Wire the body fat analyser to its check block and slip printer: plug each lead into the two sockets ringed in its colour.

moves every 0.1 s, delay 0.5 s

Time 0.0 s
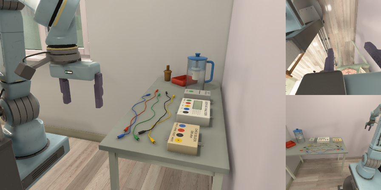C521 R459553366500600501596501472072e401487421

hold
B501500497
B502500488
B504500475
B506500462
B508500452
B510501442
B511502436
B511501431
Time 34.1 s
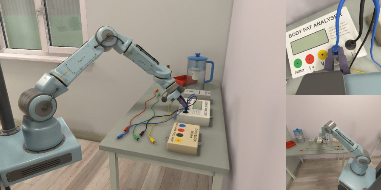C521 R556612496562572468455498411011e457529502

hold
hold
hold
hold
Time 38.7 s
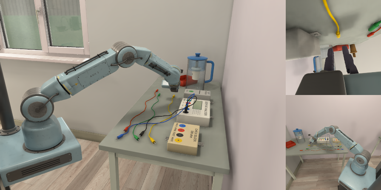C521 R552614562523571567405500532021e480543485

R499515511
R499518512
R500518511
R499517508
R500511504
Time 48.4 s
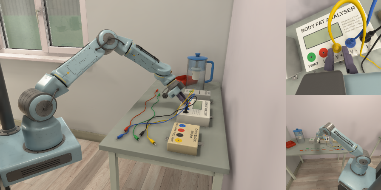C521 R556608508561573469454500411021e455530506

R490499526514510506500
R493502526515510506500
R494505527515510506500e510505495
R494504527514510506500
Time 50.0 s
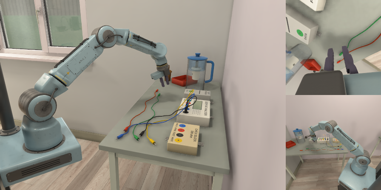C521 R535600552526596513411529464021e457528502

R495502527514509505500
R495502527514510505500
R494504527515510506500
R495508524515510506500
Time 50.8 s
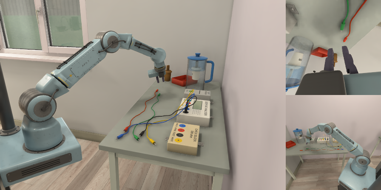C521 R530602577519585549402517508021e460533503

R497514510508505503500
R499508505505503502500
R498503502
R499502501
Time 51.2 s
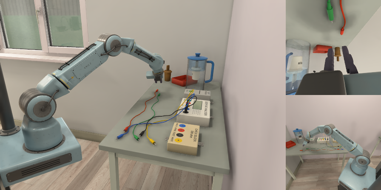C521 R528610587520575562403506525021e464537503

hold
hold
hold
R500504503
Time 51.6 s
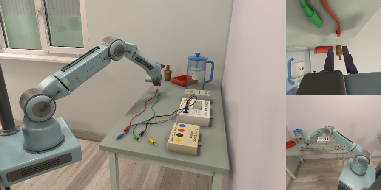C521 R527614589521571567405500531021e467540502

R500509507
R499515511
R499518513
R500519511
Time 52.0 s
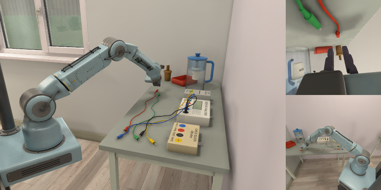C521 R526614590521571567405500530021e467540502

R500517507
R500511504
R499507502
hold
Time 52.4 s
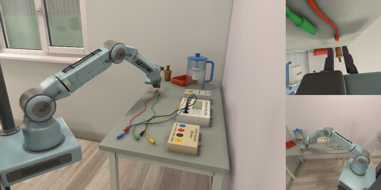C521 R526620594521571567405500530021e467545506

hold
hold
R500500500500500500479
hold
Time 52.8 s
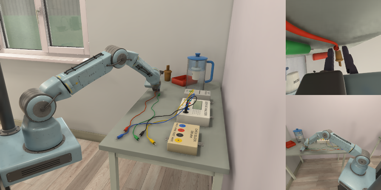C521 R526625596521571567405500530021e468550508

hold
hold
hold
hold
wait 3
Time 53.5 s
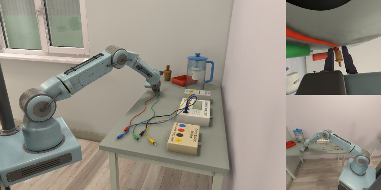C521 R526626596521571567405500530012e468550508

hold
R500493500498498498500
R500484500496496497500
R500472498493494494500
R501465495490492492500
R502466489489491491500
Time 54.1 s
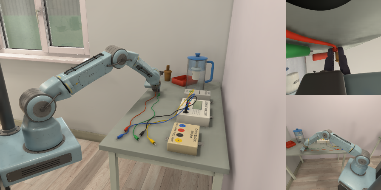C521 R526626596521571567405500530011e468550508

R505475481488490490500
R507484474487489490500e496482491
R507488471487489490500
R508491470488490490500
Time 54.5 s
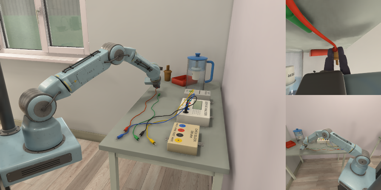C521 R526613595522576561403513519011e462544510

R508491470488490490500
R508491470487490490500
R509490469487490490500
R508490470487490491500
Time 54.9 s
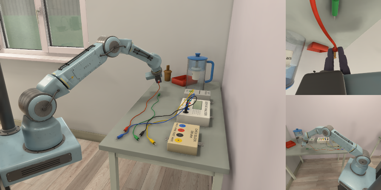C521 R529606585525582551404528501011e459536507

R508490470487490492500
R508491470486491492500
R508490469484492493500
R508492470483493494500
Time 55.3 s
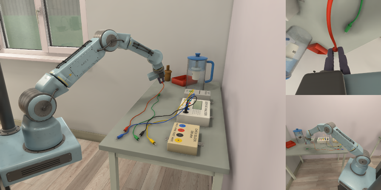C521 R533602571531586540411541479011e457529503

R510493469483494495500
R512496469483494495500
R513497469483493495500
R514498470483493495500
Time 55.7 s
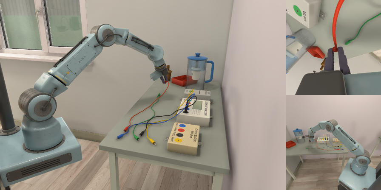C521 R536598558536589526421544458011e455524501

R514498469483493494500
R514498469483493494500
R514498469483493495500
R514499471483494495500
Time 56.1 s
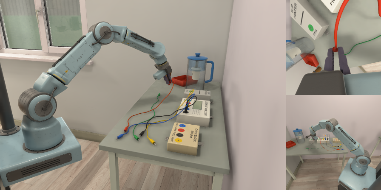C521 R541595544542591507430537439011e453523501

R514500473483494494500
R514506477485494495500
R515515481486494496500
R516521487487494496500
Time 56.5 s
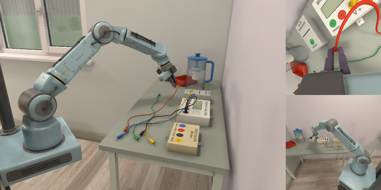C521 R548595530550586489440525424011e453524502

R514523492489495496500
R511518495492497497500
R506510497495498498500
R503505498497499499500
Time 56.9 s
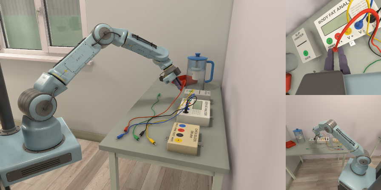C521 R555598520558578475450510414011e454527505

hold
hold
hold
hold
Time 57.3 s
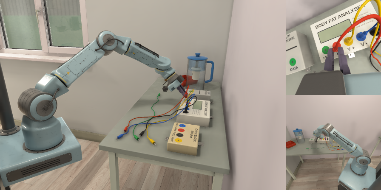C521 R559605517563572469455501411011e456535509

hold
hold
R503501498
R506502497
R506503497500500501500
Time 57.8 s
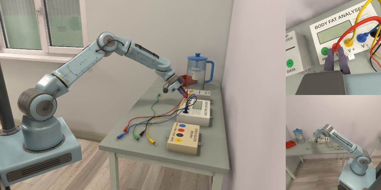C521 R560606517563571468455500411011e456536510

R504502499
R502503500
R500505500
R500506500
R500505500
R500503500
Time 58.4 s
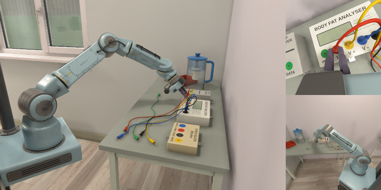C521 R562606516562572468455499411011e459537509

hold
hold
R500508500
R500513500
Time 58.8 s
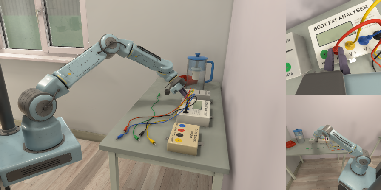C521 R562609516562572468455499411011e459538509

R500517500
R500519500
R500520500
R500518500
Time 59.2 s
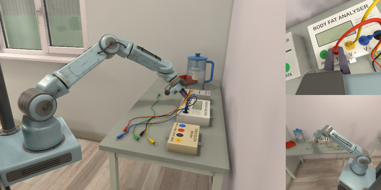C521 R562609516563571468455499411011e459539510

hold
R500516500
R500509500
R500503500
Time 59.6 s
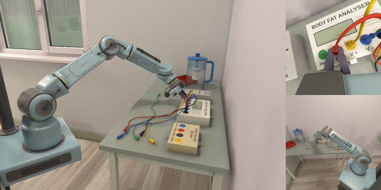C521 R562612516564570468455500411011e459540511

R500500500e504496492
R500498500
R500497500
hold
hold
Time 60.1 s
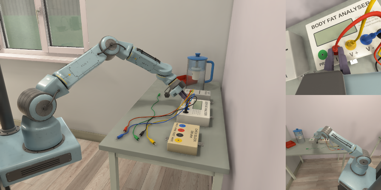C521 R562612516563570468455499411011e459540511

R500499500500500500510
R500500501
hold
R500501501
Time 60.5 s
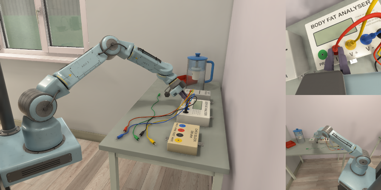C521 R562612516562572468455499411011e460539509

hold
R500501500
hold
hold
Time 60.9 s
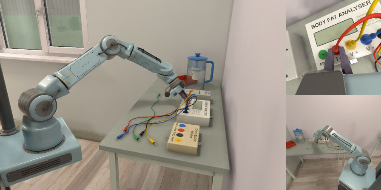C521 R562611516562572468455499411021e460539509

R496496502500499501500
R490489506499498502500
R481479511498498504500
R474472514498497506500
R470471511498495508500
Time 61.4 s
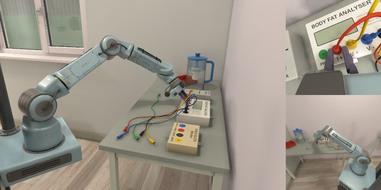C521 R562611516562572468455499411021e460540509

R468476504497493510500
R469486493496492512500
R471495483496491513500
R473502476496490515500
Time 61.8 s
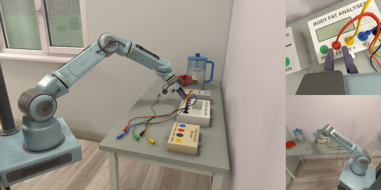C521 R556605520560574469458495409021e454532508

R473504473495490516500
R472505473495490515500
R471504472495490515500
R472504472495490516500
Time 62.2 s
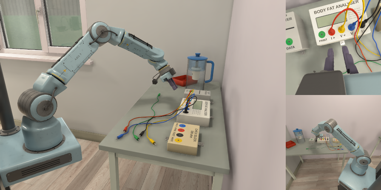C521 R542596519551581471470485406021e448519501

R472504472495490516500
R472504473495490515500
R472503473495490516500
R472504472495490516500
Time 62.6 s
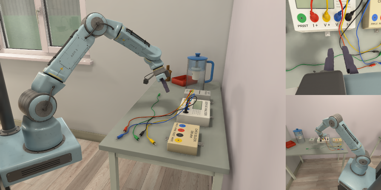C521 R530598508536589472490474404021e446511491

R473504472495490515500
R472503472495490515500
R472503472495490516500
R472503472495490516500
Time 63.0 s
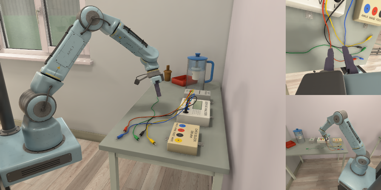C521 R517599495519593469512466407021e445505482

R472503472495490515500
R471502472495490515500
R473502472495490515500
R474505473495490515500
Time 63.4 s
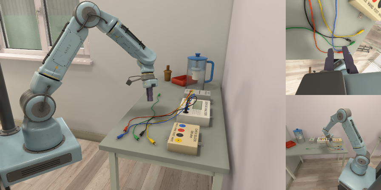C521 R505600483502593464535465413021e444502476

R475508475495490515500
R476513479495491514500
R479518483495492513500
R483521486496492511500
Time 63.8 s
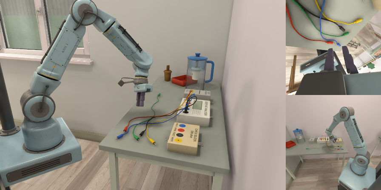C521 R491602468486588455558471424021e442500472

R485521488497493510500
R489515492498496507500
R493509495498497505500
R497504498
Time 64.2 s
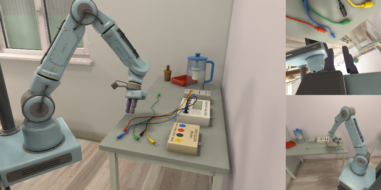C521 R482606460476581447572478434021e445501472

hold
hold
hold
hold
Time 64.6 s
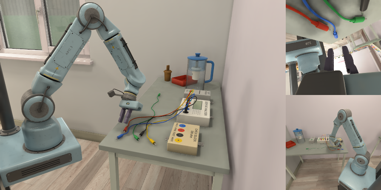C521 R476613455470575441580486441021e450505474

R499504497501500502500
R499508493501500506500
R499514489501499509500
R498518488502499510500
R498518490501499507500
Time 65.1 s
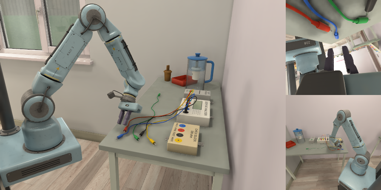C521 R476614455470575441580486442021e450505475

R499515493500499503500
R499511497
R500507498
hold
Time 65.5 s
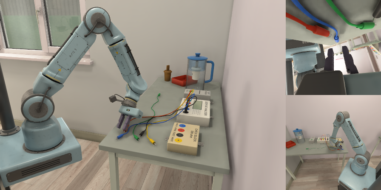C521 R475620450462572442582497443021e457510474

hold
R500500500500500500479
hold
hold
